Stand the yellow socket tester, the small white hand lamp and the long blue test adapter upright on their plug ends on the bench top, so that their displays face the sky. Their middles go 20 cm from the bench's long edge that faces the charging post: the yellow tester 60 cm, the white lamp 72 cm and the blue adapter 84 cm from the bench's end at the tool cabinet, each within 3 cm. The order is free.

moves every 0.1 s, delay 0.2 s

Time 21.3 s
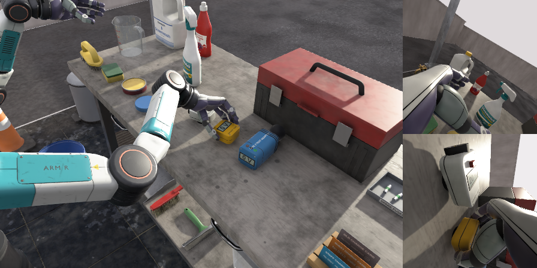C541 R518659435553571454561506579060t515509623i521584623m503583623r487583619l472576608e465623357 L418595502593537495494502400093t515510622i521397619m504395623r487394619l472398598e325645465

R500498500t500497500i500503500m500503500r500503500l500504499
R500491500501500500500t500494499i500507500m500506500r500507500l500508498
R500483499502501499500t500493499i500508500m500508500r500509500l500512497
R500483497507503497500t500492499i500508499m500510500r500510500l500514495
R501487495512504495500t500492500i500508498m501510500r500508500
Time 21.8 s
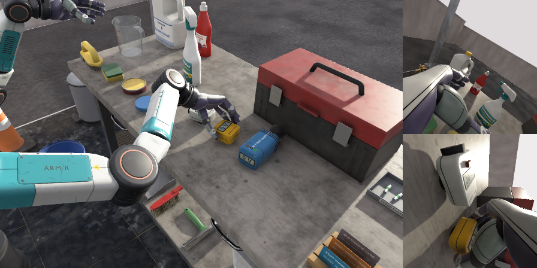C541 R518657435553571454561505579070t515504622i521589623m503588623r487588620l472583606e465623357 L418595502593537495494502400093t515510622i521397619m504395623r487394619l472398598e325645465

R502491493515506494500t501491500i500509498m501511500r500511500l500509496
R502492493516507495500t501492500i500508498m500509500r500509500l500508496
R502493493517507495500
R502493492517508495500t500498500r500503500
R503494489517508496500r500501500
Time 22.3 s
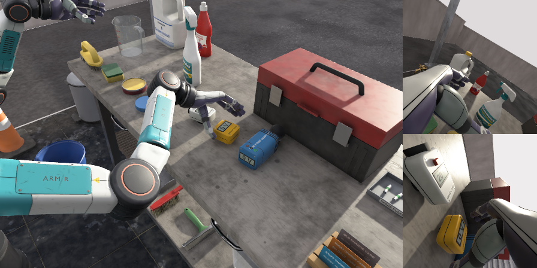C541 R519651433556577468568481571093t515491622i521602619m504604623r487604620l472599600e466625350 L418595502593537495494502400093t515510622i521397619m504395623r487394619l472398598e325645465

R503494489517508496500
R503494488517509497500
R504493488517509497500e499506487
R505493486516509498500
R505494485516509499500
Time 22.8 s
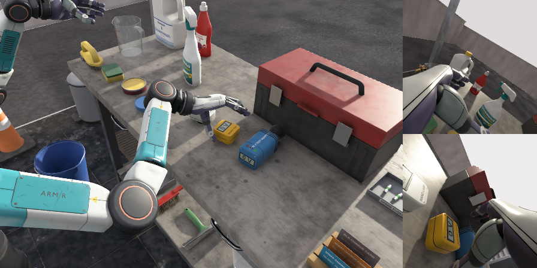C541 R520648428557581485576456548093t515490622i521603619m504605623r487605620l472601599e465631342 L418595502593537495494502400093t515510622i521397619m504395623r487394619l472398598e325645465

R504494485516510499500
R505494484516510499500
R506494485516510499500
R506495484516510500500
R505495484517509501500
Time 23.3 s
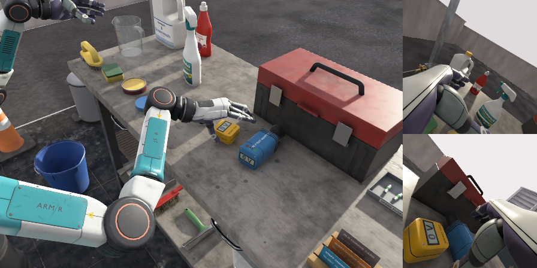C541 R523645420557582500581444518093t515490622i521603619m504605623r487605620l472601599e464635335 L418595502593537495494502400093t515510622i521397619m504395623r487394619l472398598e325645465

R505495484517509501500
R505496485516510501500e497505493
R506496486516510502500
R506497487517509503500
R505497487517509503500
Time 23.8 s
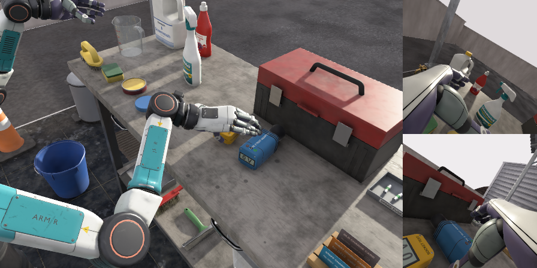C541 R526642413557581516582445485093t515490622i521603619m504605623r487605620l472601599e462639330 L418595502593537495494502400093t515510622i521397619m504395623r487394619l472398598e325645465

R504498488516509503500
R505499489516508504500
R505501490517507505500
R504501491517507505500e495506498
R503502493516507505500e496505499
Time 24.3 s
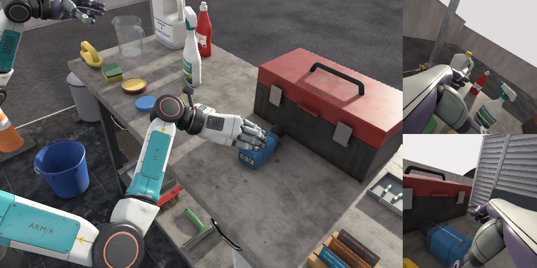C541 R530641407555577532581461456093t515490622i521603619m504605623r487605620l472601599e459643328 L418595502593537495494502400093t515510622i521397619m504395623r487394619l472398598e325645465

R504502494516507506500
R504504495517506507500
R504505496516506507500
R504508498513504506500
R504510501509503505500
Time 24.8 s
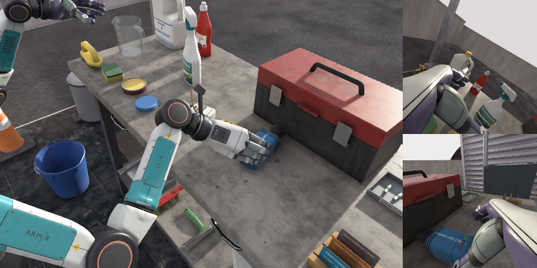C541 R532643404551570549577488437093t515490622i521603619m504605623r487605620l472601599e456647328 L418595502593537495494502400093t515510622i521397619m504395623r487394619l472398598e325645465

R503507500505502503500
hold
R499500500
hold
hold
hold
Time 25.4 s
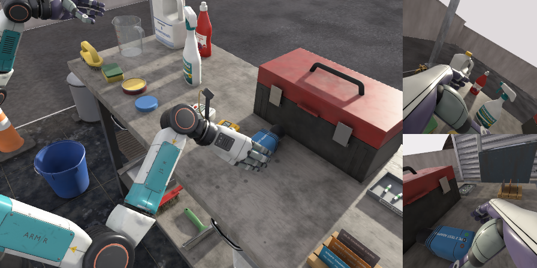C541 R533646404549567556575500434093t515490622i521603619m504605623r487605620l472601599e453649329 L418595502593537495494502400093t515510622i521397619m504395623r487394619l472398598e325645465

R504506506t500503500i500497501m500496500r500497500l500498501
R510513511t500507500i500494502m500493500r500493500l500495503
R512517514t500510500i500491503m500490500r500490500l500493503
R512516513t500511500i500490503m500490500r500490500l500493503e503496511
R510513511t500511500i500490502m500490500r500490500l500493503
R508510508t500511500i500490501m500490499r500490500l500497502
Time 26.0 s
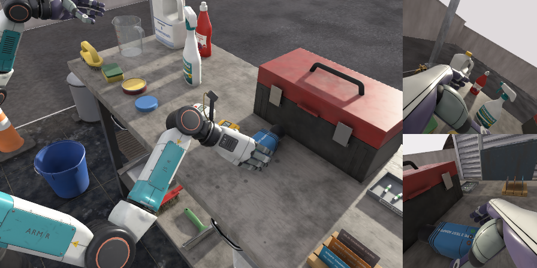C541 R537651408549567555575500434086t515497622i521597621m504598623r487598620l472596601e453649333 L418595502593537495494502400093t515510622i521397619m504395623r487394619l472398598e325645465

R505506505t500510500i500489501m500489500r500490500l500496502
R502503502i500489500m500489500r500490500l500494502
Rt500507500i500496500m500498500r500495500l500492502
Rt501527495i500486499m500495498r500497499
Rt503548484i499475497m501490497r500495499
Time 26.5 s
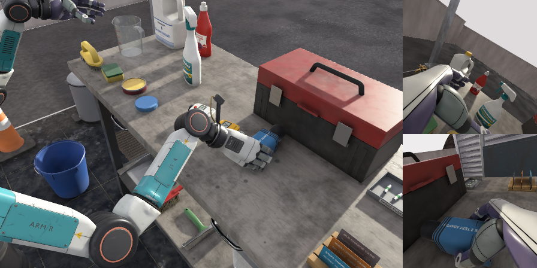C541 R540656412549567555575500434059t515509622i521583623m504583623r487583620l472588605e454647336 L418595502593537495494502400093t515510622i521397619m504395623r487394619l472398598e325645465

R500500500t504553479i499470495m501486497r501493499l500502500
Rt504554477i499465493m501481496r501492499l500503499
Rt504554475l501501500
R500497499l501497501
R500494499
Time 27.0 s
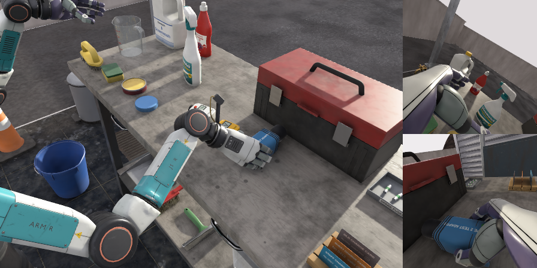C541 R540656412549567556575500434055t517512623i520582623m504582623r488582619l472586605e454647336 L418595502593537495494502400093t515510622i521397619m504395623r487394619l472398598e325645465

R501487500
R500480500t503553476
R499477500t502550478i501467493m500482496
R499478500t502547481i501469495m500483497r500493500
R499486499t501545483i501471495m501485497r500494500
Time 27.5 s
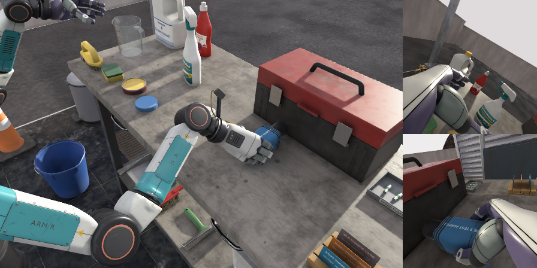C541 R540651412549568555575500434055t517512623i520582623m504582623r487581619l473584606e455646337 L418595502593537495494502400093t515510622i521397619m504395623r487394619l472398598e325645465

R499494500t500542485i500473496m501486497
Rt500539487i500475497l499499500
Rt499538488i500476497m501487498r501495500
R499497500499500499500t499537488i500477497
R497489502496498497500
R495481504492496495500t501540487i500475497
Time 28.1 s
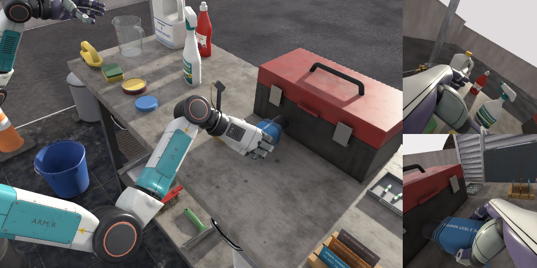C541 R540646412549568555575500434056t516511623i521582623m504582623r487582620l472584606e456645338 L418595502593537495494502400093t515510622i521397619m504395623r487394619l472398598e325645465

R494480507488494494500t502546483i500472496m500485497r500494499e509489500
R492482509486493493500t502548481i500470495m500484497r500493499
R491483510485492493500t503550479i500469494m500483496
R489484512485491494500l500498501
R487484514485491494500
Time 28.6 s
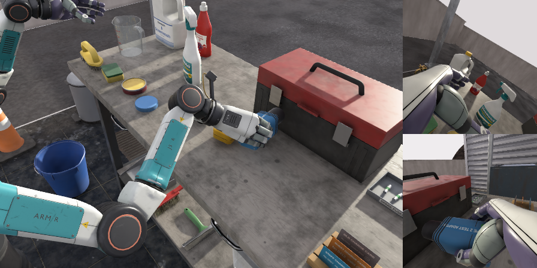C541 R538639415551572547579482442056t515511623i521582623m504582623r487582619l472585606e459641339 L418595502593537495494502400093t515510622i521397619m504395623r487394619l472398598e325645465

R486484516485491494500t502549480m501484496
R485484517485490494500t502548481i500471495
R483484519485489495500t502547482i499472495m501485497
R481485521486489496500t502545483i499473496l499498500e506488509
R480485522486489496500e506487511
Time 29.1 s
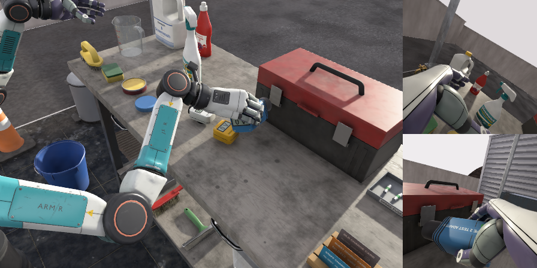C541 R531631423553578534584459465055t515511623i521581623m504582623r487582619l473584606e462636342 L418595502593537495494502400093t515510622i521397619m504395623r487394619l472398598e325645465

R480486523486489496500t502544484i500474496m500486497r501494500e504488513
R478487525486489496500e503488515
R477488526486489496500
R476488527486488497500
R476489527486488497500
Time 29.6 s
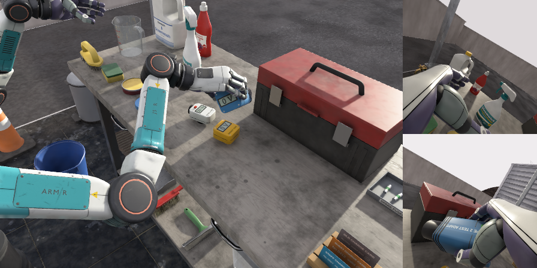C541 R520624435553582522584446496056t516511623i520582623m504582623r488581620l472584606e465630348 L418595502593537495494502400093t515510622i521397619m504395623r487394619l472398598e325645465

R475491527486488497500
R475493528486488498500
R475493528486488498500e498485520
R475496527486488497500e497484520
R476497526486488497500
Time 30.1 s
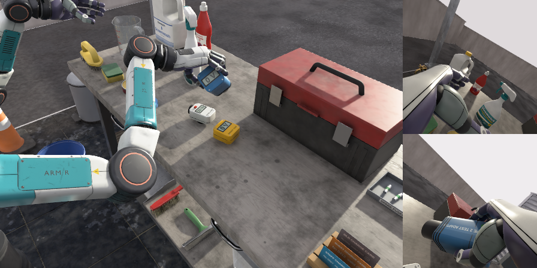C541 R507620450554583511578445530056t516511623i521582623m504582623r488581620l472584606e464623359 L418595502593537495494502400093t515510622i521397619m504395623r487394619l472398598e325645465

R477499526486488498500
R478500525486488499500
R478502524486488499500
R480502522486488499500
R481504520485489499500
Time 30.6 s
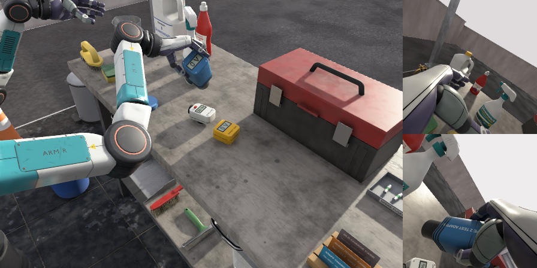C541 R495620464556583500566455561056t516511623i521582623m504582623r488581620l472584606e460616370 L418595502593537495494502400093t515510622i521397619m504395623r487394619l472398598e325645464

R483506519485489499500t500544484
R484508517485489499500
R486509515485489499500
R488510513485490500500e491488515
R490510511486490500500e494485513
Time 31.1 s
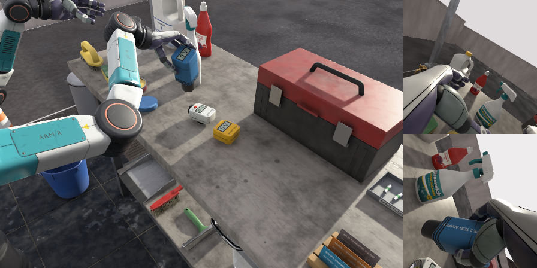C541 R485624475559580489549476584056t516511623i521582623m504582623r488581620l472584606e455610380 L418595502593537495494502400093t515510622i521397619m504395623r487394619l472398598e325645464

R492512509487491500500e495484510
R493513507488493501500e494485510
R495516505491495501500e495489507
R496518504494496501500e496493506
R498515501497498500500e498497504
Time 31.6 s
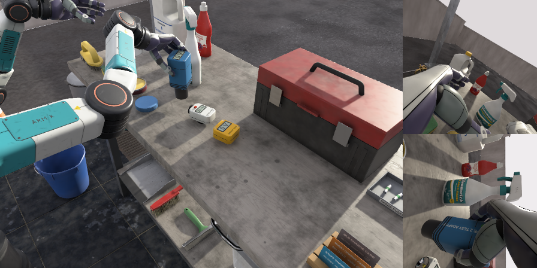C541 R480631481562576478534500594056t516511623i521582623m504582623r488581620l472584606e451603387 L418595502593537495494502400093t515510622i521397619m504395623r487394619l472398598e325645465

R499511499e500500501
R499505499500500500500
hold
hold
Rt499544483l501499500
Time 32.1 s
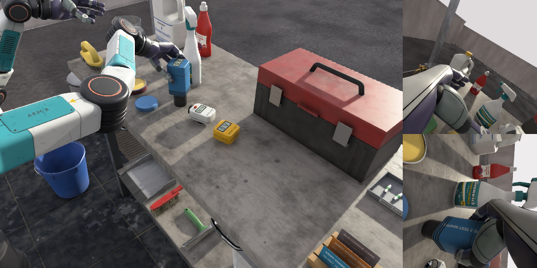C541 R479638482562574476530506595056t516511623i521582623m504582623r488581620l472584606e450601388 L418595502593537495494502400093t515510622i521397619m504395623r487394619l472398598e325645465

Rt499535490i500480498m501490498r500496500
Rt499512499i500493500m500496500r500498500l500499500
R500500500t501500500i500501500m500501500r501500500l499500500e501495501
Rt501500500r500501500
Rt501501500i500501500m500501500l500501500
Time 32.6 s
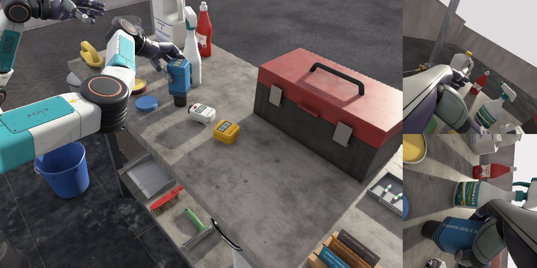C541 R479638482562574476530506595058t515509623i520582623m504582623r487582620l472584606e450601388 L418595502593537495494502400093t515510622i521397619m504395623r487394619l472398598e325645464

Rt500501500i500501500m500501500r500502500l500502500
Rt500499500i500503500m500503500r500504500l500503499
Rt500495499i500506500m500507500r500507500l500506498
R500498500t500493498i500509499m500509500r500509500l500507497
R500490499t500493499i501509499m500510500r500510500l500508497e502490501
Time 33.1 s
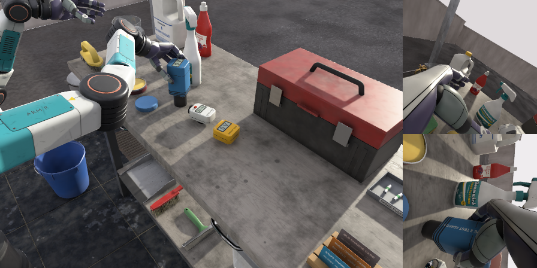C541 R479638482562574476530506595063t516507623i520585623m504585623r488585620l472587605e450600388 L418595502593537495494502400093t515510622i521397619m504395623r487394619l472398598e325645465

R500480499t499493500i501510498m500511500r500510500l500508496e504479500
R500468499t499492500i501510497m500511500r500507500l500508496e504473500
R499461498t500491500i500508498m501509500r500509499l500506497e503474500
R495457489e510473491
R491458477e517473484
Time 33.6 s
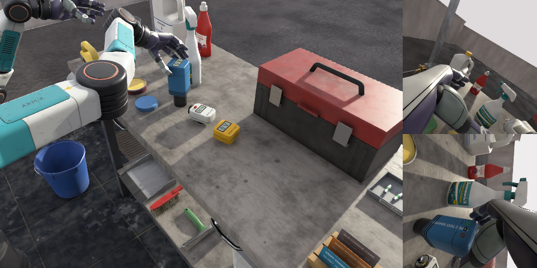C541 R479628482562574476530506595091t515495622i521600620m503602623r488600620l472599600e451593388 L418595502593537495494502400093t515510622i521397619m504395623r487394619l472398598e325645465

R488463467t500499500e522475475
R486470464e521480474
R488476470
R492479479
R495488488
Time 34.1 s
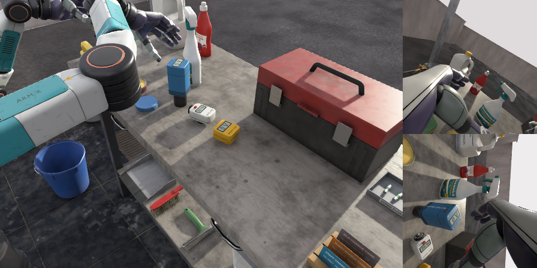C541 R474608467563574476530505595093t515490622i521603619m504605623r488605619l472601598e460579378 L418595502593537495494502400093t515510622i521397619m504395623r487394619l472398598e325645465

hold
hold
hold
hold
hold
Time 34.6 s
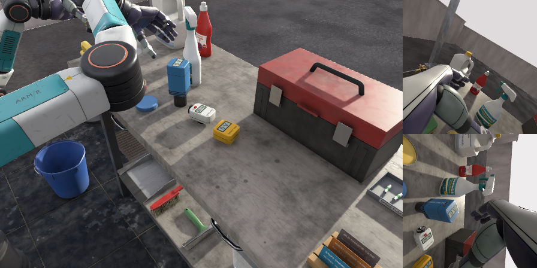C541 R472604463562574476530506595093t515490622i521603619m504605623r488605619l472601598e463577375 L418595502593537495494502400093t515510622i521397619m504395623r487394619l472398598e325645465

hold
R500499500
hold
hold
hold
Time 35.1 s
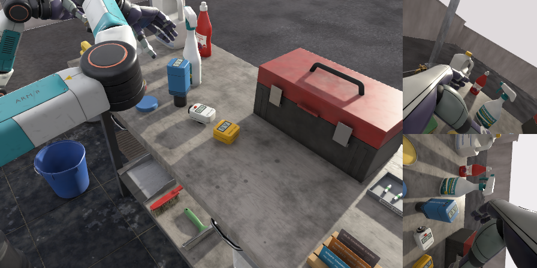C541 R472604463562574476530506595093t515490622i521603619m504605623r488605619l472601598e463577375 L418595502593537495494502400093t515510622i521397619m504395623r487394619l472398598e325645465

hold
hold
hold
hold
hold
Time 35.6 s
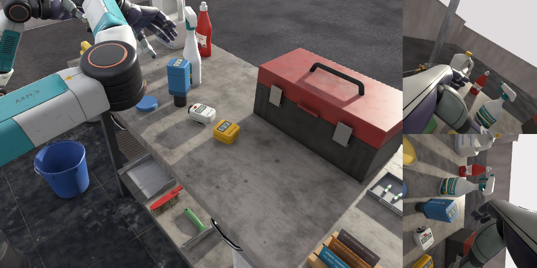C541 R472604463562574476530506595093t515490622i521603619m504605623r488605619l472601598e463577375 L418595502593537495494502400093t515510622i521397619m504395623r487394619l472398598e325645465

done
